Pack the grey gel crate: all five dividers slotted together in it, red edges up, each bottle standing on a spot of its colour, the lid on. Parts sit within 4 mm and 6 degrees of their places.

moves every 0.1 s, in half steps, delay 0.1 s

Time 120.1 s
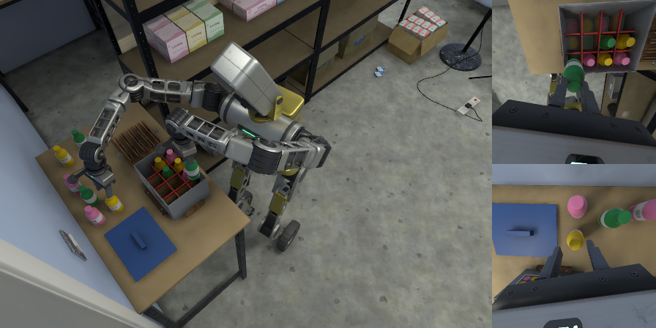C558 R361786400488598483418500557047e391729478 L444756416500600500457500590025e507700380

hold
hold
R498518501 L500520500e499500498
R498538501 L500544500e495508494
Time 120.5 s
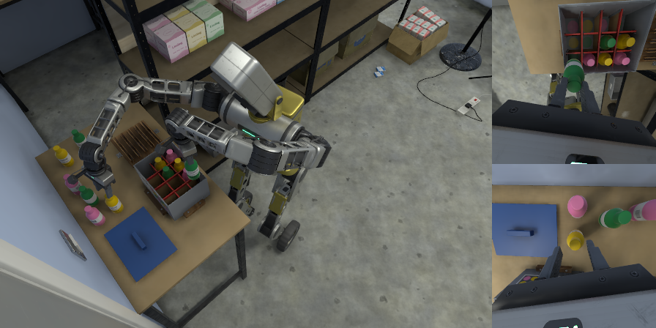C558 R361789400488598483418500557047e391729477 L444759416500600500457500590025e507700380

R498542501 L500564500502500499500e490518489
R500534500 L500572500e487524491
R500520500 L500572500
R500512500500500500474 L500570500
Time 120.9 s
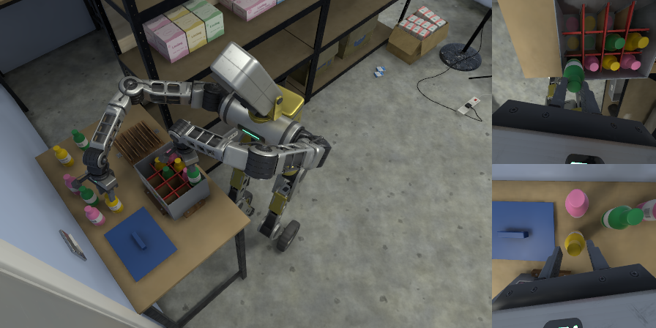C558 R361795400488598483418500557047e390732477 L444775416500600501457500590025e504705378

L500568500
R500502500 L500566500
L500562500
L500554500e486516503
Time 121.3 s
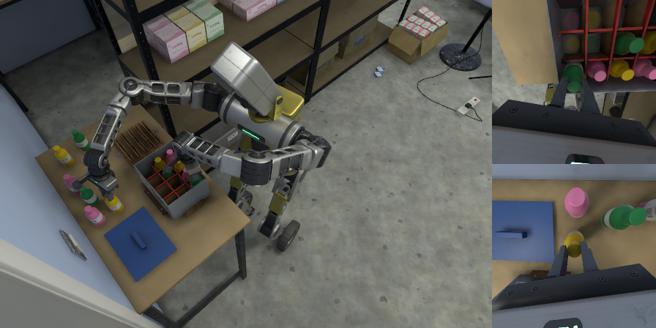C558 R361796400488598483418500557025e390732477 L444788416500600501457500590025e500711377

L500540500
R500498500 L500524500
R503482501 L500510500
R509458500 L500502500500500500510
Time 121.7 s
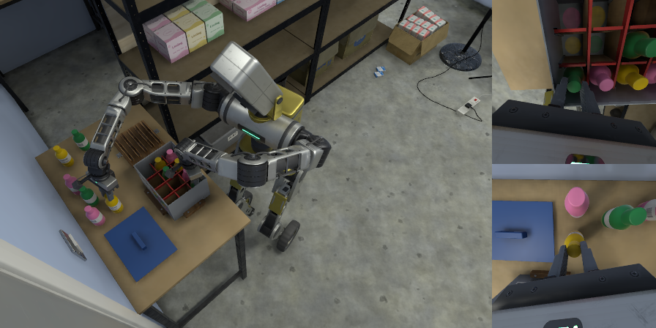C558 R361794400488598483418500557025e390732477 L444794416500600501457500590025e499713377

R528436502 L502498499500500500505
R548424503
R565422506
R574424506 L501496502
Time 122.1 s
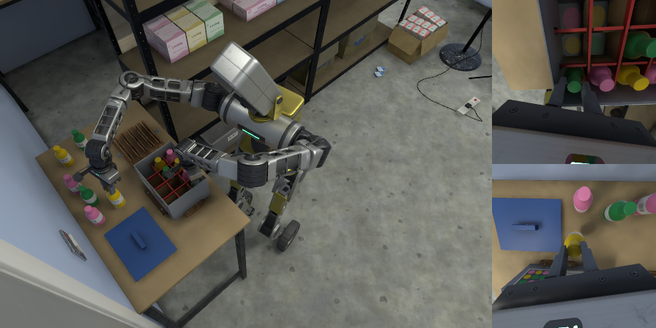C558 R370779401488598483418500557025e391726481 L444794416500600501457500590030e499713377

R577426506e512464514 L501478502
R577428506e513462509 L502458499
R580428507 L516440492
R584434507 L536432487500500500511
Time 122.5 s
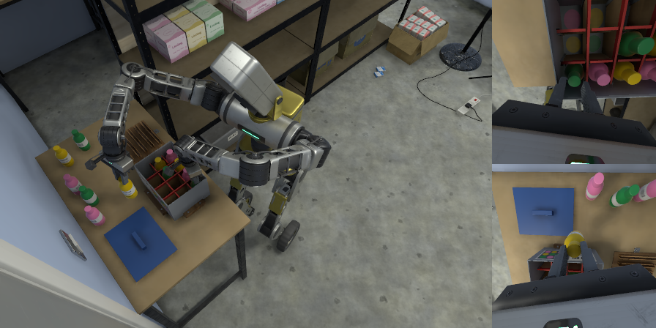C558 R390761403488598483418500557025e394719483 L447784415500600501457499590030e502709376

R592450506 L562452476
R599470506 L585480469500500500526e571466458
R603488509 L594494464e579472456
R605496508 L594496464500500500503e581480457
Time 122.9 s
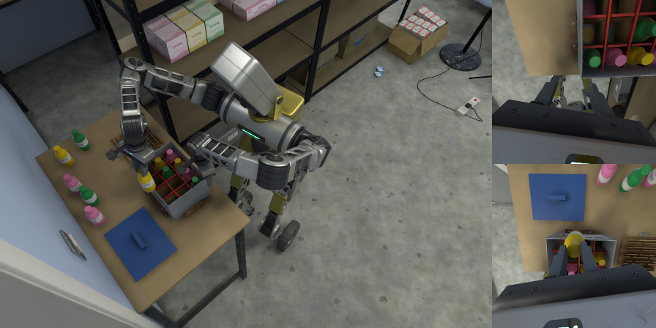C558 R409756404488598483418500557025e396713482 L462779409500600501457499590057e517701368

R603500509 L592498465e581488462
R597500507 L588500465499500498500e580492467
R579502506 L570500474
R555500504 L547498483
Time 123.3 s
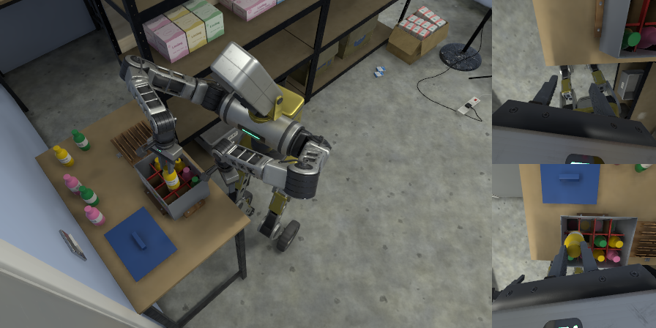C558 R430756406487598483418499557025e400707477 L481779402499600500458499591060e534700360

R528500502 L524500490
L507500496
R500500500
hold
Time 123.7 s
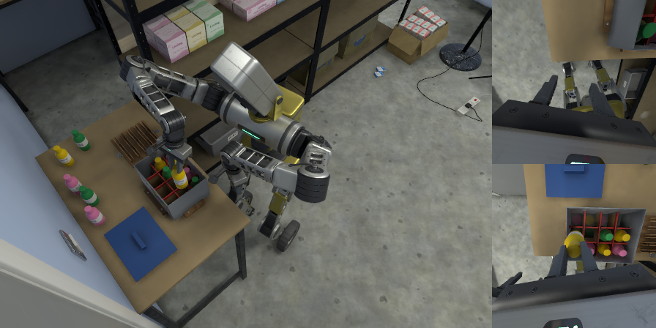C558 R433756406488598483418500557025e400706476 L484779401500600500458500591060e538700359

hold
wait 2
R498520501e500500500
R497544499e495508498
R497562499e490518494
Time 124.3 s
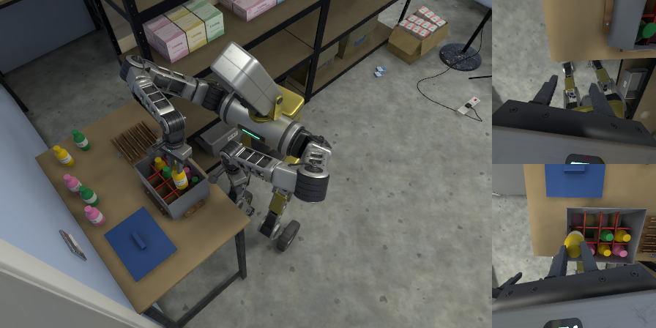C558 R433759406488598483418500557025e400707476 L484779401500600500458500591060e537700359

R500572500e488524488
R501574502e488524486
R501570502e490522485
R500568500e492522484
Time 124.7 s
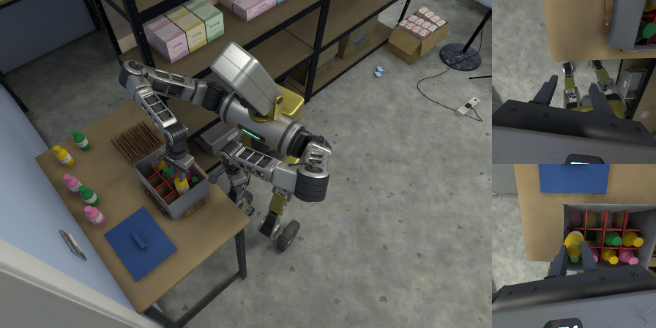C558 R433777406488598483418500557025e397712473 L484779401500600500458500591060e537700359

R500566500
R500562500
R501554502
R501540502
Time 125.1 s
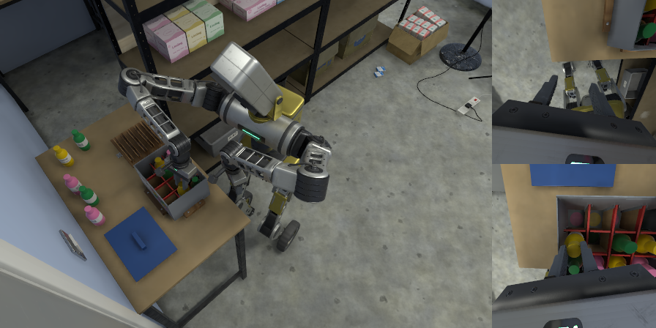C558 R433790406488598483418500557025e395718469 L484779401500600500458500591060e537700359

R500524500
R500510500
hold
hold
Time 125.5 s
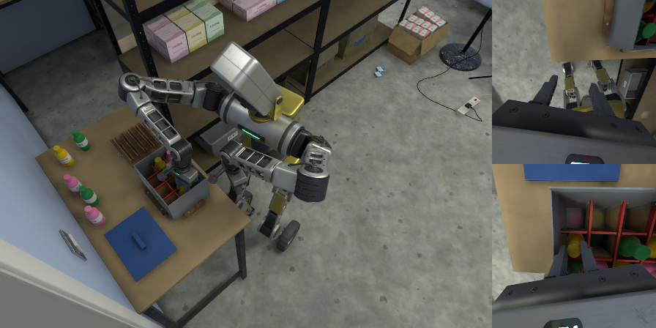C558 R433794406488598483418500557025e395719468 L484779401500600500458500591060e537700359

R500500500500500500510
R500498500500500500505
hold
R500494500
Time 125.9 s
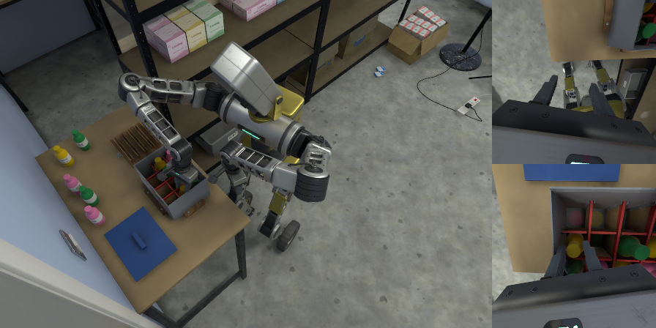C558 R433794406488598483418500557030e395719468 L484779401500600500458500591060e537700359

R498478501
R496458500
R485436501500502500500e507476528
R469426500500504500500e507476537
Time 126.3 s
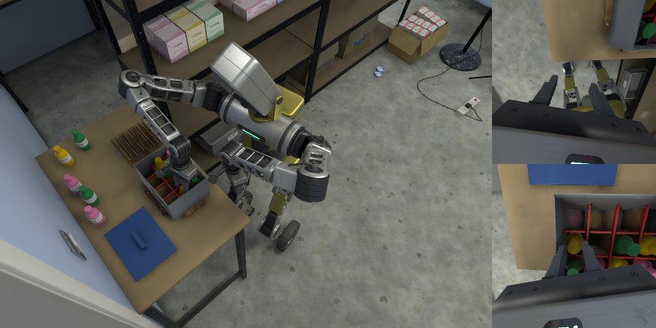C558 R431785406488598483418500558030e396716472 L484779401500600500458500591060e537700359

R438446502500506500500e499498543
R410476502500510500503e491516549
R396496502500514500500
R396500502501516502504
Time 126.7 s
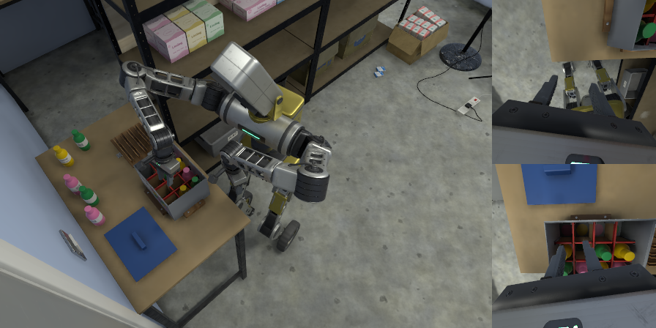C558 R411778406487598484424500565037e394718482 L484779401500600500458500591060e537700359

R398500502501516502500
R396502502500518500505
R396506502500518500500
R397508504501518502503e497510504
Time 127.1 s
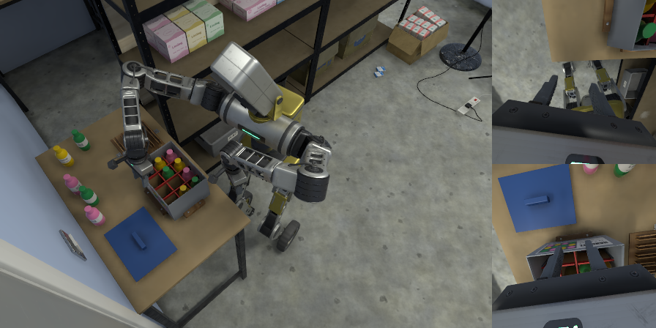C558 R388779407485598486433500574045e393723487 L484779401500600500458500591060e538700359

R397508504501520502500e498506496
R398508502498520501503e497506490
R398510502498518501500
R398510502501518502500
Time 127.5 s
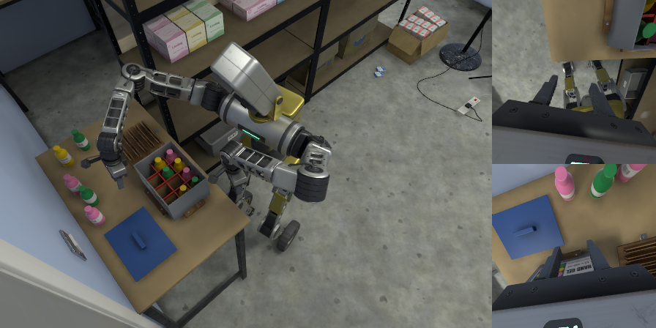C558 R368781408483598488443500582048e392725485 L484779401500600500458500591060e538700359

R398510502501516502500
R398510502499516503500
R400512501498514501500
R408512499498512501500
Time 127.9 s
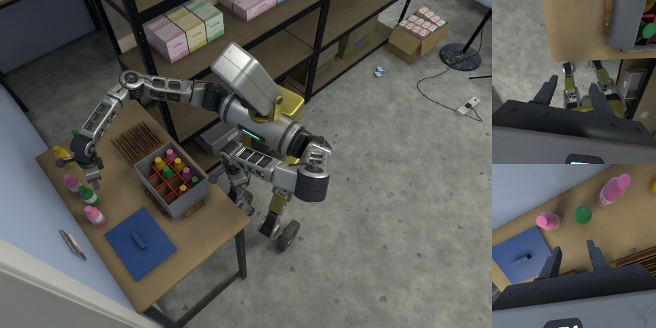C558 R343783409482598491454500589048e391727476 L484779401500600500458500591060e538700359

R428516500501508502500
R453518499501504502500
R476512496498502501500
hold
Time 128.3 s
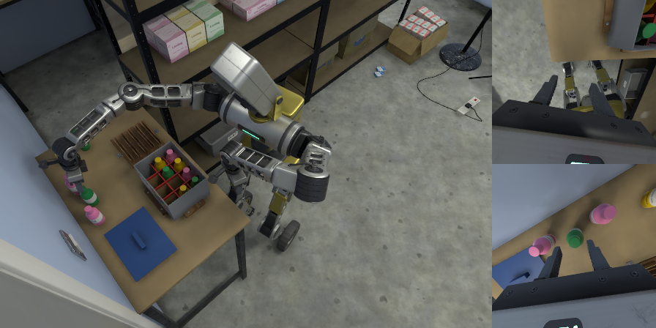C558 R334786409481598491457500590048e391731468 L484779401500600500458500591060e538700359

hold
hold
hold
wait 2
R500518500
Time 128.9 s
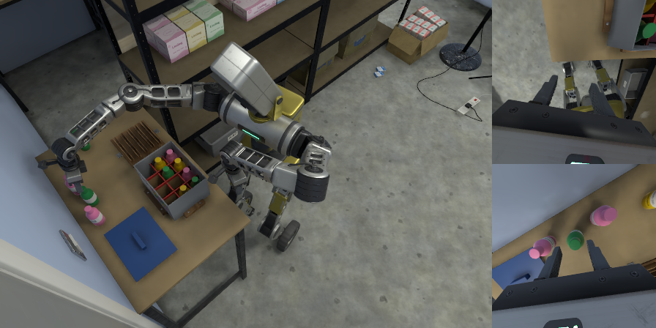C558 R334786408481598491457500590048e391731468 L484779401500600500458500591060e538700359

R500536500502502499500
R500542500
R499534498
R500522500
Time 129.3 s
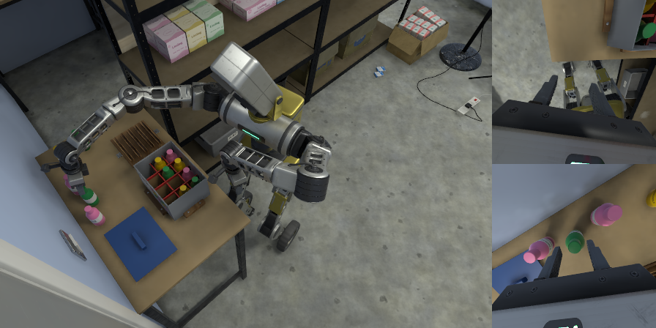C558 R334794408482598492458499591048e391734468 L484779401500600500458500591060e538700359

R500510500
hold
R500502500
R500502500500500500472
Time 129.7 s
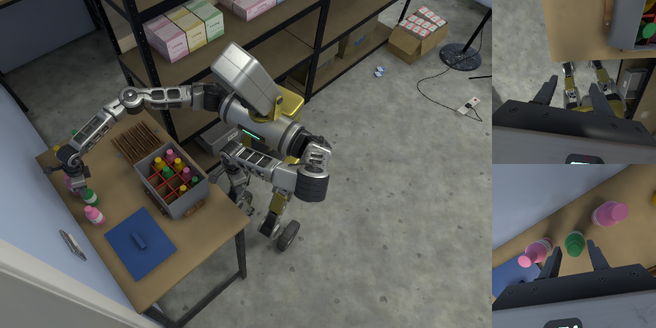C558 R334795408481598492458500591048e391735468 L484779401500600500458500591060e538700359

hold
hold
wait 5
R500496500
R503480501
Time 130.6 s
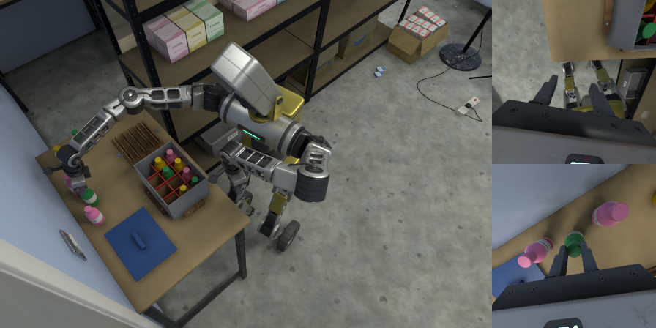C558 R334796408482598492458500591025e391735468 L484779401500600500458500591060e538700359

R512460501
R535442503e504460531
R559432506
R578434508
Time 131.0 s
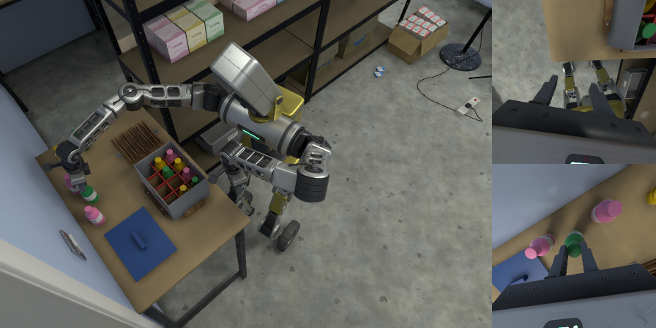C558 R341784409481598492458500591025e391728474 L484779401500600500458500591060e537700359

R589442507500500500500
R591444508
R592442510
R594442509
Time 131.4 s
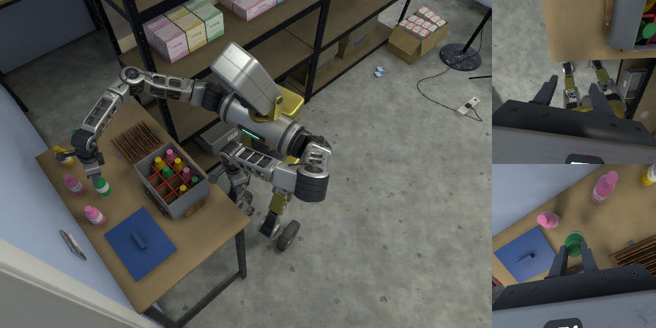C558 R358773411481598492458499591025e393722485 L484779401500600500458500591060e537700359

R593444507
R593444507
R594448509e513472513
R600460508e512472512
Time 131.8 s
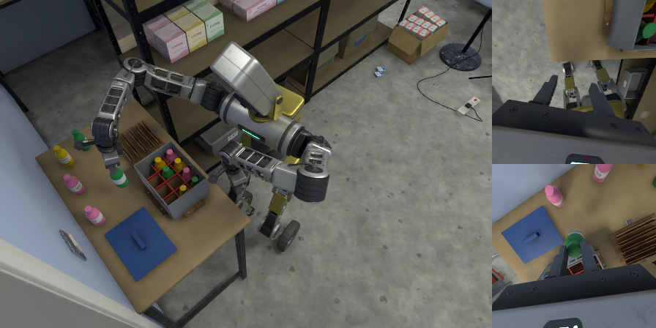C558 R379761413481598491458500591025e395717489 L484779401500600500458500591060e537700359

R605474508e510478506
R607488509e510480502
R607496509e512478496
R607496509e513474489
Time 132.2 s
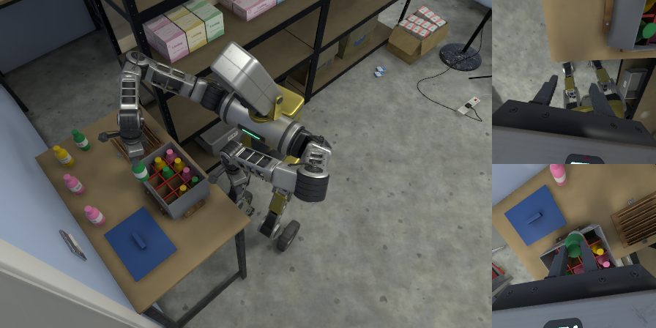C558 R404756415481598492458499591025e398712489 L484779401500600500458500591060e537700359

R602498507e513472485
R581500506
R556500505
R530498503
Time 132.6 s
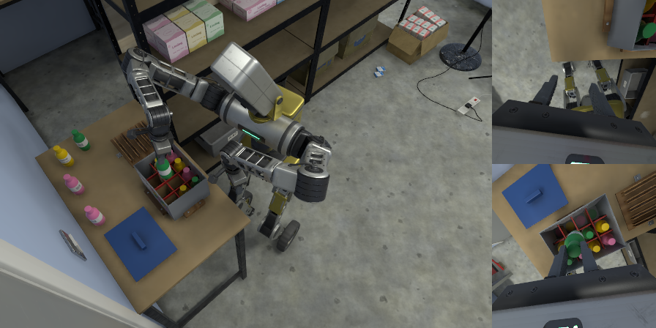C558 R421756417481598492458499591025e400707486 L484779401500600500458500591060e538700359

R511498499
hold
hold
R500500500
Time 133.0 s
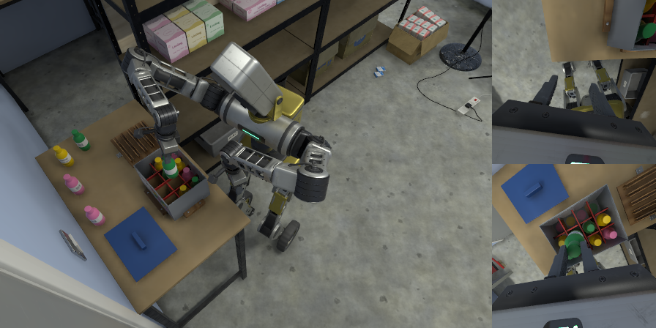C558 R423756417481598492458500591025e400707486 L484779401500600500458500591060e538700359

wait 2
R500520500498498501500
R500544500
R501562502
R501572502e487520493
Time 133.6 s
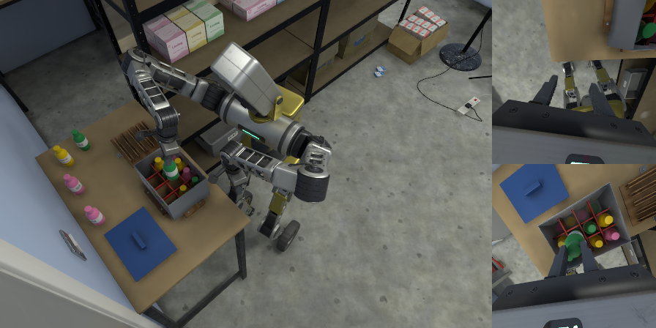C558 R423763417481598491457500590025e398710485 L484779401500600500458500591060e538700359

R500574500e487518493
R500570500e489520487
R501568502e488522486
R500568500e488520486
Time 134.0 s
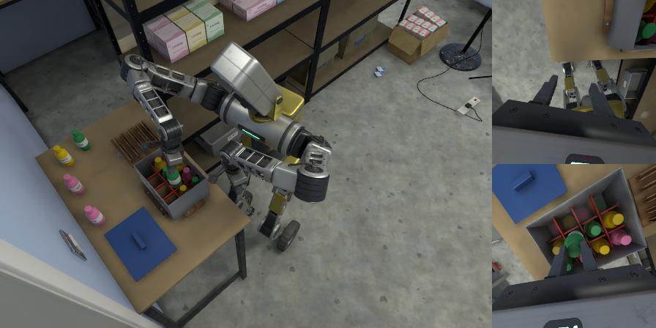C558 R423779417481598491457500590025e396714482 L484779401500600500458500591060e538700359

R500562500e490520485
R501554502e493518486
R501538502e495514489
R500524500e496508493
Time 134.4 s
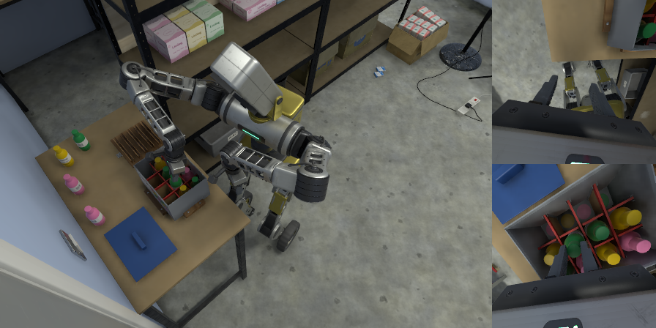C558 R423792417481598491457500590025e394718479 L484779401500600500458500591060e538700359

R500510500
R500502500
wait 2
R500500500500500500510
R500498500500500500505
hold
R500494500
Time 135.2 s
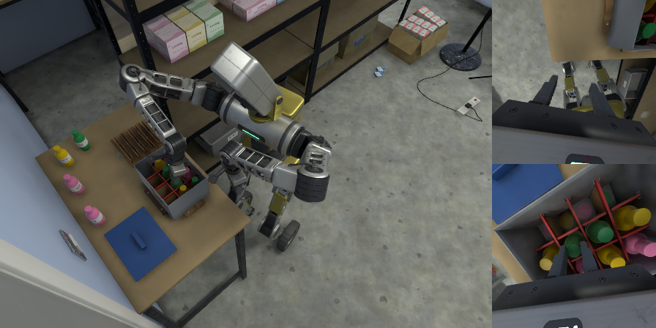C558 R423794417481598491457500590025e394719479 L484779401500600500458500591060e538700359

R500478500
R497458499
R488438495
R472428489500498500500
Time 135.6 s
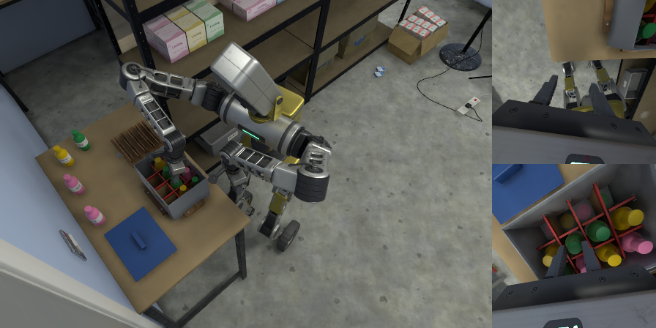C558 R423788417481598491457500590030e395716482 L484779401500600500458500591060e538700359

R445446478500496500500e502494521
R420474469502494499504e497504513
R406494464502492499500e495514503
R406500464500490500508e494516496
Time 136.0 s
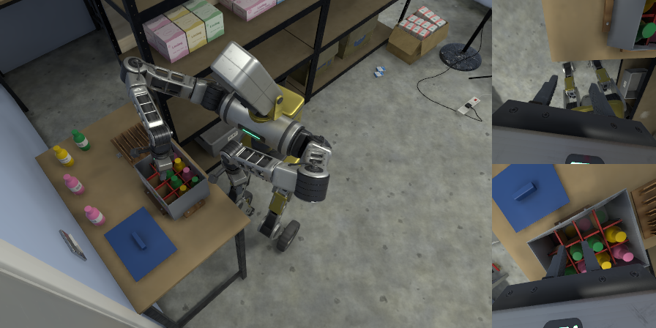C558 R409778412482598490454500589034e395717485 L484779401500600500458500591060e537700359

R406504464498490501500e494514487
R406506464499490503505
R406510464501490502500
R407510461500490500503
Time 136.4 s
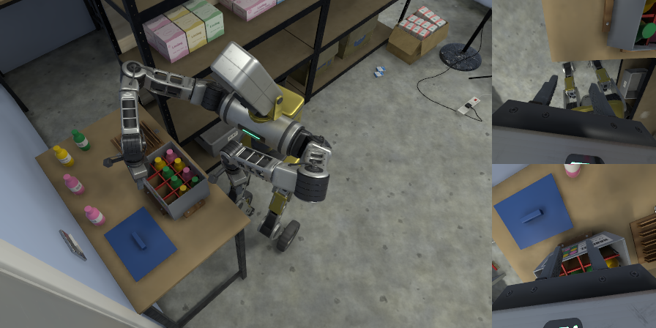C558 R386779403483598489447500585044e393720481 L484779401500600500458500591060e537700359

R407510461498490501500
R408512463499488503500
R408512463499490503500
R407510461498490501500
